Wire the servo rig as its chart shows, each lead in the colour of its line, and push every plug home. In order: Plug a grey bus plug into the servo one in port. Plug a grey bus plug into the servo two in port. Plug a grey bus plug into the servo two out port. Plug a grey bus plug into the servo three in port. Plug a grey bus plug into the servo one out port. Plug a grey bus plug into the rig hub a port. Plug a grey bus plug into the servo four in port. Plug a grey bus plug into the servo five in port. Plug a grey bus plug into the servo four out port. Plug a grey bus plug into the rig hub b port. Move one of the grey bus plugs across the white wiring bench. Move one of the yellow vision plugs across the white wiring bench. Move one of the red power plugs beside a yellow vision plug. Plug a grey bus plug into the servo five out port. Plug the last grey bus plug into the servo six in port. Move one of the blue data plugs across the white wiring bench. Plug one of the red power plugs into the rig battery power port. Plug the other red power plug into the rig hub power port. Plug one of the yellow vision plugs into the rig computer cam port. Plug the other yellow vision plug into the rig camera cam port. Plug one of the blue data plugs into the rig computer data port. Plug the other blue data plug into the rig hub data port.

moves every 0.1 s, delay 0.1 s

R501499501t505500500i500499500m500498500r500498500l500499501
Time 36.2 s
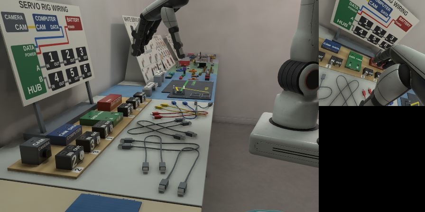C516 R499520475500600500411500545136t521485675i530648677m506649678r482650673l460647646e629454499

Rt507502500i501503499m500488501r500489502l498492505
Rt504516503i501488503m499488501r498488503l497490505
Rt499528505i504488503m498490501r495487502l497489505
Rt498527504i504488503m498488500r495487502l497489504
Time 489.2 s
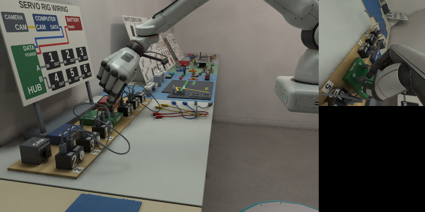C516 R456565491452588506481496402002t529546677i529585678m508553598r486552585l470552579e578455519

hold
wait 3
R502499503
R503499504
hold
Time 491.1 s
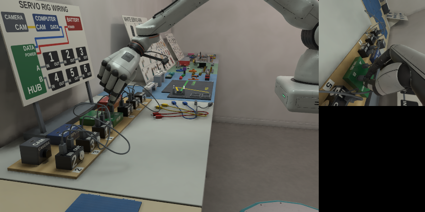C516 R457565492452588505481496402000t530559676i531580677m508553598r486552585l470552579e578455519

Rt503525488
hold
hold
R501500499
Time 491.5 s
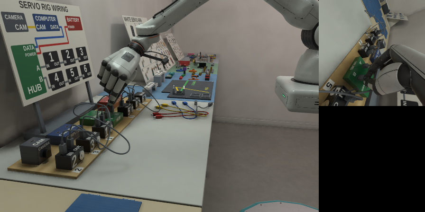C516 R457565492452588505481496402000t531562675i532582677m508553598r486552585l470552579e578455519

R501500498
R501502498
R501504499
R501505500
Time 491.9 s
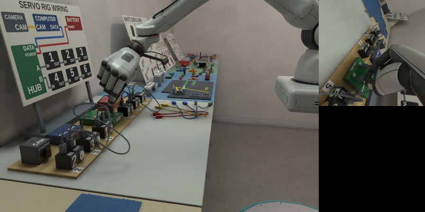C516 R457565492452588505481496402000t531562675i532582677m508553598r486552585l470552579e578455519

R501506501
R502508501
R502509501
R502510501
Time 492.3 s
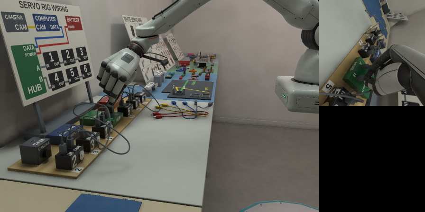C516 R456566492452587505481496402000t530563674i532583678m508553598r486552585l470552579e577456519

R502511501
hold
Rt500501500
Rt500500501
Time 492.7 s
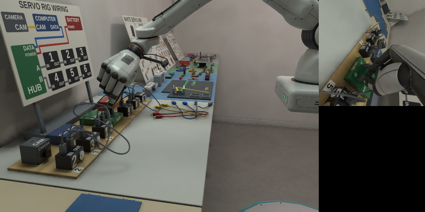C516 R456567492452587505481495402000t530563674i532583678m508553598r486552585l470552579e577456519

Rt501500501
Rt501504499
Rt502508497
Rt502512496
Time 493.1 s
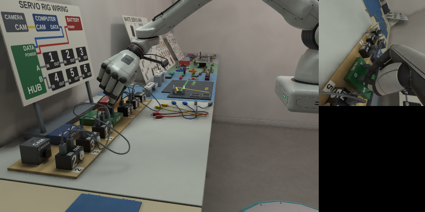C516 R456567491452587505481495402000t529558676i531579677m508553598r486552585l470552579e577456519

R502505501
R503503501
R502502501
hold
hold
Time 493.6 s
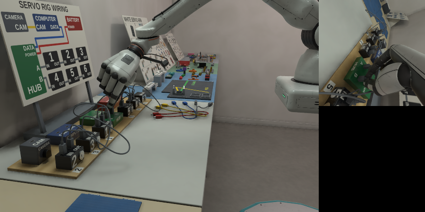C516 R456567491452588505481496402000t529559676i531580677m508553598r486552585l470552579e577456519

Rt506490500i499505500
R502503501t510491499
Rt511492499i498505500
Rt508487500i499505500
Rt497492502i501505500
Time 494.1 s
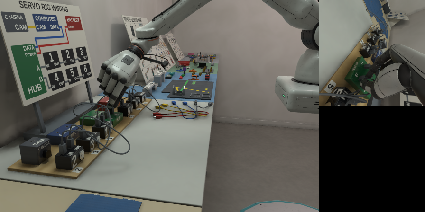C516 R457568492452588505481496402000t539550675i530584676m508553598r486552585l470552579e577456519

Rt493497502i503505500
Rt492502501i503504500
Rt495502500i500501501
Rt497500500i498498501
